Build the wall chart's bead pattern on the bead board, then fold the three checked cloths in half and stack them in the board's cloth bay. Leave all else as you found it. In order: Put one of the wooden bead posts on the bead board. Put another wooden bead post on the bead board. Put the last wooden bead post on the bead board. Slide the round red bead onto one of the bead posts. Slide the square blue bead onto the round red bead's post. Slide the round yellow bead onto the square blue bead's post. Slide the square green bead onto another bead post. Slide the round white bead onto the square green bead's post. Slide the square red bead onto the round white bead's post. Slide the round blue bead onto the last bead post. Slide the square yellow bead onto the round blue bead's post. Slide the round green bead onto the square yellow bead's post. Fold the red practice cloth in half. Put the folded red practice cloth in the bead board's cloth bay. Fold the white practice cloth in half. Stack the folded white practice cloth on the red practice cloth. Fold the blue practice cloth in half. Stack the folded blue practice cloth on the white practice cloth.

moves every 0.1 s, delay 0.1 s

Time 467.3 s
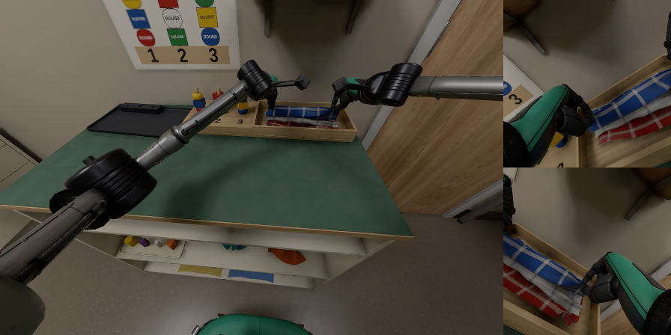C547 R569568380493591540508460592000t513540623i517553624m506545563r490543556l478542551e608513265 L518566388516591537486540409000t516460623i518446624m507455563r490457556l478458551e442554296 E506531

R499508492498500501500 L499508492498500500500
R499508492498500501500 L499508492497500500500
R499507493498500500500 L499508493
R499506494498500500500 L499507494498500500500
R499505495498499500500 L500505495
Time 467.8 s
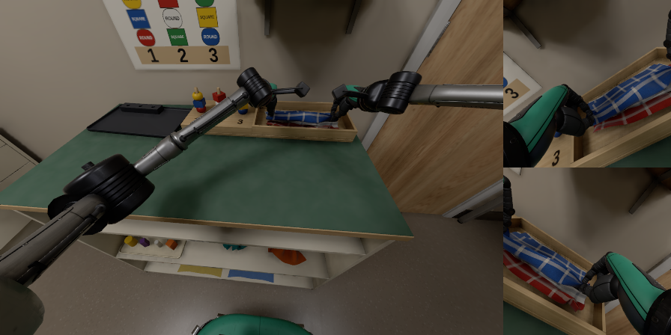C547 R569572376493593537508464593000t513540623i517553624m506545563r490543556l478542551e609514263 L517570384516593534486536408000t516460623i518446624m507455563r490457556l478458551e440557295 E506531

R500504496e503506499 L500503497499500500500
R500502498499500500500e503507499 L500503498
R500502499
hold
hold
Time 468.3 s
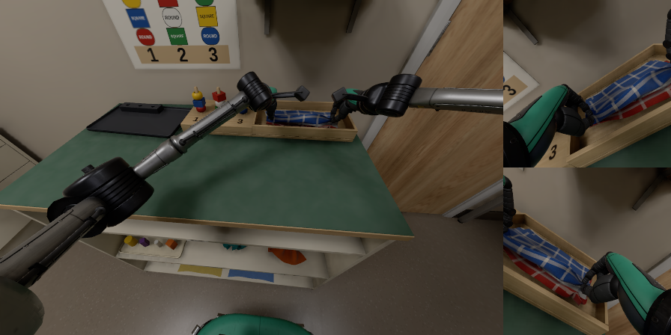C546 R567574373493593535508466594000t513540623i517553624m506545563r490543556l478542551e608516261 L516573381516593533485535407000t516460623i518446624m507455563r490457556l478458551e437558294 E506531

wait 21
R500500499 L499500499
R500500498 L499502499
R501501498 L499503499
R501501498 L499504499
R501502498 L499504499
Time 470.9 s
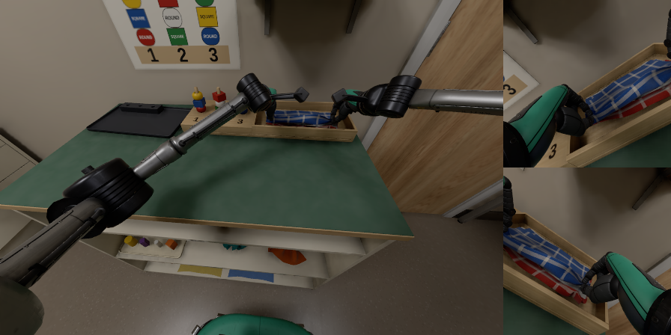C547 R568574374493593535508466594000t513540623i517553624m506545563r490543556l478542551e611516263 L517573382516593533486535407000t515460623i518446624m507455563r490457556l478458551e439558294 E506531

R500502498 L499504499
R500501498 L499503499
R500501498 L499502499
hold
hold
